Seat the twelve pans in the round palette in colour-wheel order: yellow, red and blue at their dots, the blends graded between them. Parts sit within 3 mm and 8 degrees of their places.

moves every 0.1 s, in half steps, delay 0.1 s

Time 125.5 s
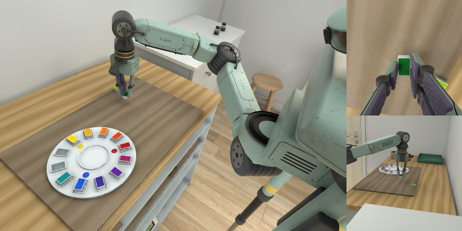C542 R468618405500600500405500533020e555581418

R454488395500530500500
R454496388499532502500
R452498387499532502500
R452500387499532502500
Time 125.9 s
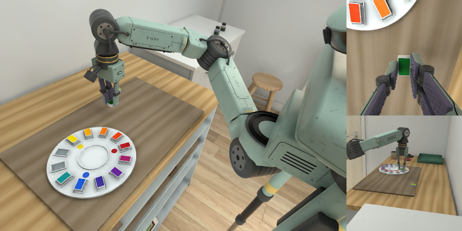C542 R458615382500600501416500554020e538573410

R452500387499532502500
R452502387497532501500
R450504386498534499500
R451508388500534500500e419508444
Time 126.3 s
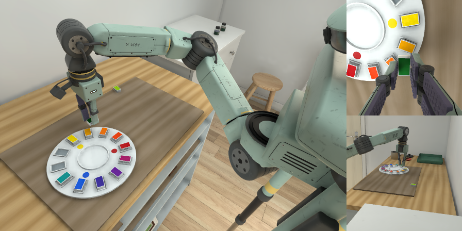C542 R447615358501600500431500572020e522569400

R452514389501532503500e421520445
R455520393499530502500
R462524412499526502500
R473526437499518502500
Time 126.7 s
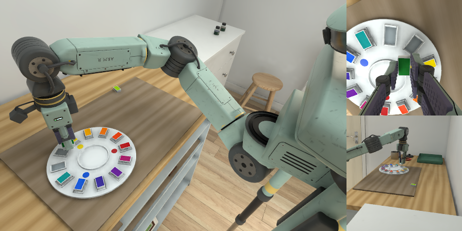C542 R438618335501600500449500586020e507572387

R484522465499510502500
R494512487
hold
hold
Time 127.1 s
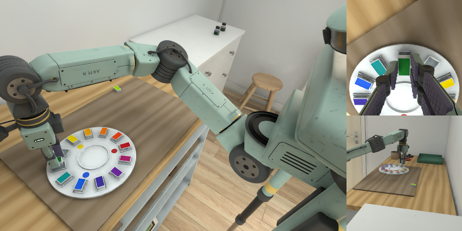C542 R435622328500600500455500589020e505573384

hold
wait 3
R502500501
hold
hold
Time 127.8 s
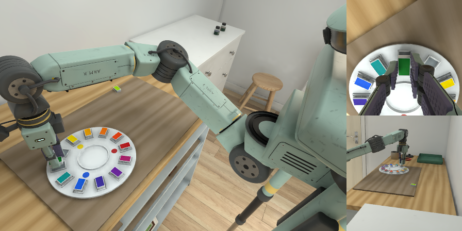C542 R435622329500600500454500589020e505573385

hold
R499510502500502500500
R499522502
R499524502
R500518500
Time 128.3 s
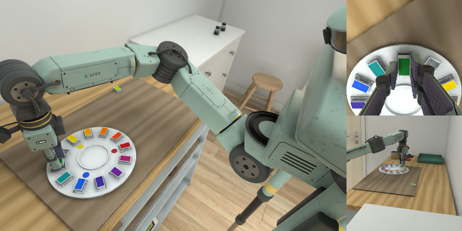C542 R435624329500600500455500589020e505573385

R500510500
R500508500
hold
R500502500
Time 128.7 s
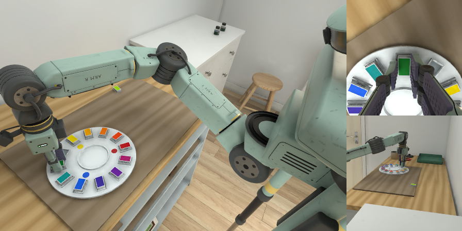C542 R435627329500600500455500589020e505575386

hold
hold
R500500500500500500510
hold
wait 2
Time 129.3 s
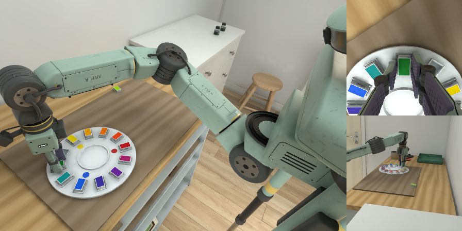C542 R435627329500600500455500589029e505575386

R500488500
R502466501
R503452514500506500500
R508454537500514500500
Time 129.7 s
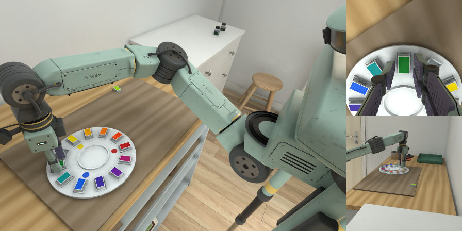C542 R435622329500600500455500590030e505572385

R513466571500526500500
R518482597500536500500
R522492614500542500500
R524496622501546498500
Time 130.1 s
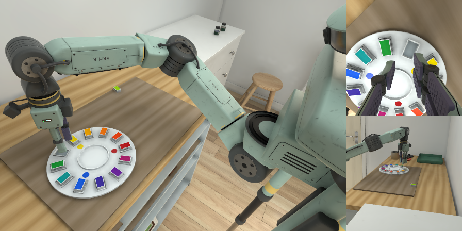C542 R438616345500600500475500597030e516569394

R525500621501546498500
R524500622501546498500
R524500622500546500500e552522546
R524500622500546500500e545528541
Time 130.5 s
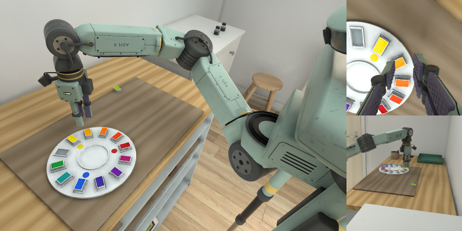C542 R443616371500600500508500600030e528570404

R523502619500546500500e545518534
R523500619501546498500
R524504622501546498500
R525510625503546499500
